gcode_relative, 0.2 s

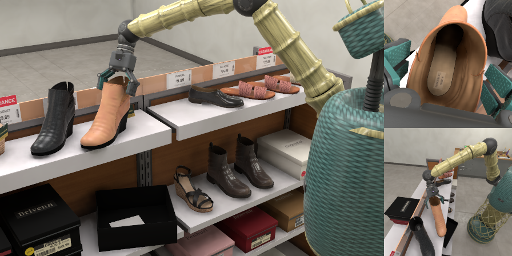R 876 -269 572, 13 49 -86, 96 -26 0, 112. Camera 357 1300 1179, 14 -90 -41, -99 -16 2

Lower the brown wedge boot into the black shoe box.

G91 G1 X0.3 Y-0.3 Z-0.2 A0.0 B0.0 C0.0 S73.0
